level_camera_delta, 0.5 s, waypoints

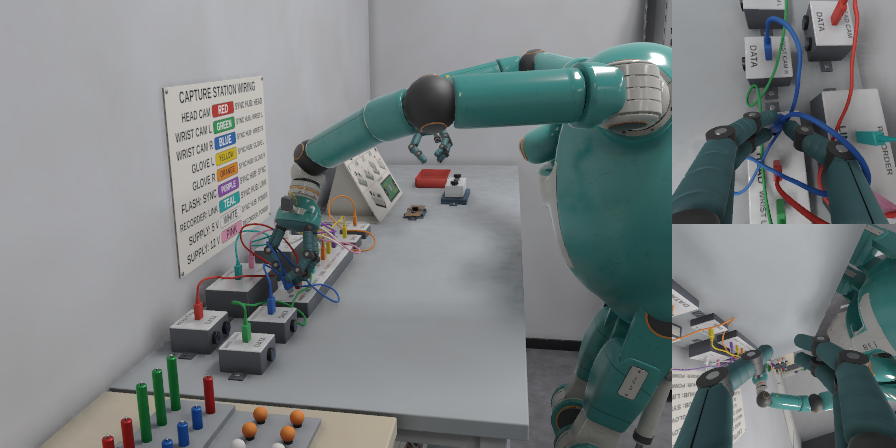R 236 271 1808, -5 67 -74, 93 -25 -29, 23, tips 0 -21 145, 12 19 147, -12 19 147. L -109 400 1258, -24 86 -46, -93 -6 37, 8, tips 0 8 145, 12 -15 147, -12 -21 147. Base. Camera 1275, -1 24 97, 100 3 0

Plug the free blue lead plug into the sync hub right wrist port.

R500500500500500500499t500501499i500500500m500500500 L502501504485480520492t500493497i500507497m500506498
